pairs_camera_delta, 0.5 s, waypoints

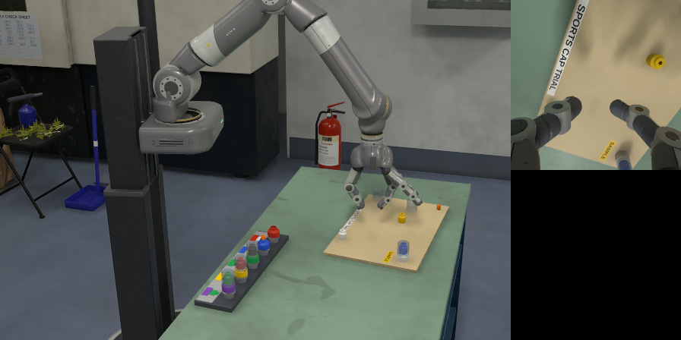R 323 88 1916, 5 93 37, 100 -2 -9, 33, tips 0 -29 176, 30 122 159, 0 27 178, -30 124 157. Base. Camera 1718, -3 -93 -37

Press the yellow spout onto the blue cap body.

position x=+99 y=-11 z=+41 rotation rx=-0.5 ry=-15.6 rz=-7.3 grip=+1 thumb thumb_x=+0 thumb_y=+0 thumb_z=+0 index index_x=+0 index_y=+4 index_z=-4 middle middle_x=+0 middle_y=+0 middle_z=+0 ring ring_x=+0 ring_y=+0 ring_z=+0 | base forward=+0 left=+0 turn_left=+0.0
